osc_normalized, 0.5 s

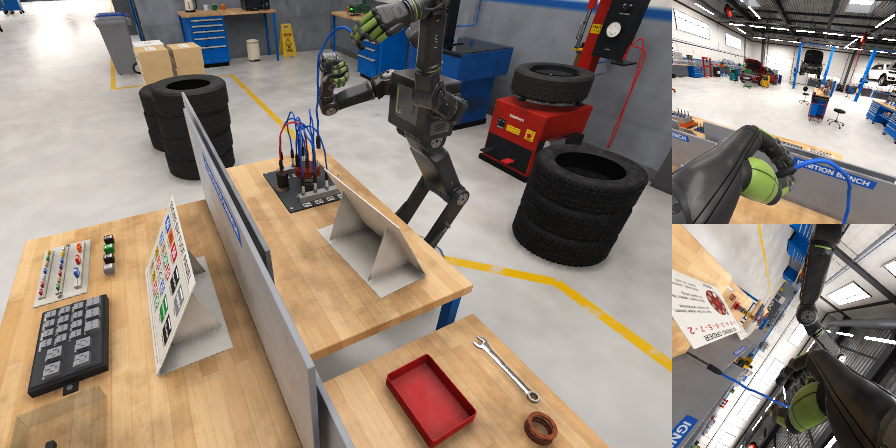R 490 27 1329, 80 59 -8, -59 81 3, 26, tips 15 26 124, 24 67 125, 6 68 125, -10 41 66, -21 39 59. L 570 360 1534, 54 -55 -64, -81 -55 -22, 10, tips 13 -34 124, 23 -58 125, 6 -60 125, -10 -43 56, -22 -42 51. Base. Camera 1115 1296 1708, -37 -72 -59, -89 46 0

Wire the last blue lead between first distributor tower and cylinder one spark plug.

[0.088, 0.086, 0.003, -0.003, -0.037, 0.010, 0.46, 0.000, 0.000, 0.000, 0.000, 0.000, 0.000, 0.000, 0.000, 0.000, 0.000, 0.000, 0.000, 0.000, 0.000, 0.000, -0.080, -0.242, 0.311, -0.190, -0.176, -0.140, 1.00, 0.000, 0.000, 0.000, 0.000, 0.000, 0.000, 0.000, 0.000, 0.000, 0.000, 0.000, 0.000, 0.000, 0.000, 0.000, 0.000, 0.000, 0.000]
